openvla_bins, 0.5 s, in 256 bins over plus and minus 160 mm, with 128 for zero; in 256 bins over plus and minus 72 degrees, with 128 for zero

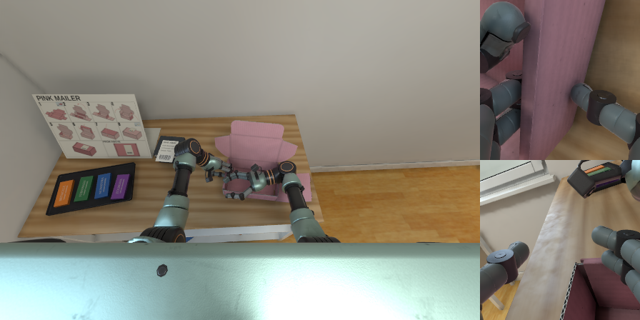R -45 108 703, -97 25 1, -16 -68 71, 56, tips 0 -35 146, 12 34 146, -12 44 147. L -57 64 810, 54 43 72, -84 27 47, 13, tips 0 17 141, 12 -12 144, -12 -13 144. Base. Head 0 60. Camera 769, 0 -50 -86

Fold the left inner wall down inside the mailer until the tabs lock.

129 128 116 122 132 126 114 128 127 128 128 129 128 128 121 127 128 128 128 128 128 128 22 128 128 128 128 128 128 128 128 128 128 128 128 128 128
